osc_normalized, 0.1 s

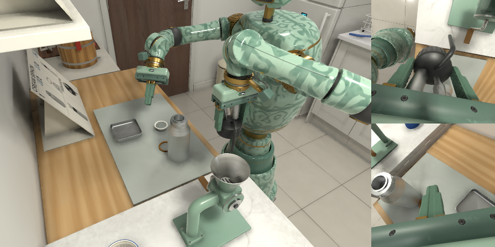R 560 121 205, 31 67 -68, 91 -42 -1, 0. L 364 368 270, -1 0 -100, 98 19 -1, 68. Base. Camera 632 846 694, -22 -74 -63, -97 26 3

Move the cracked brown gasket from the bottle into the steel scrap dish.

[-0.007, 0.006, -0.035, 0.000, 0.001, 0.056, 0.27, 0.000, 0.000, 0.000, 0.000, 0.000, 0.000, -0.06, 0.000, 0.000, 0.000]
